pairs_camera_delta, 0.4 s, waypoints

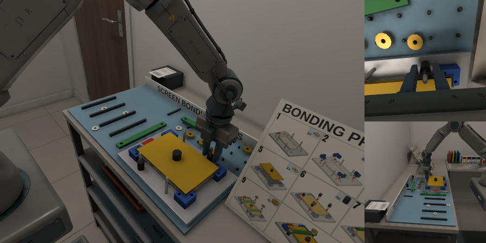R 84 98 653, -7 82 57, 69 46 -56, 28. Base. Camera 1323, 7 -81 -58

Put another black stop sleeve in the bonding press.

position x=+1 y=-9 z=-6 grip=-1 | base forward=+0 left=+0 turn_left=+0.0
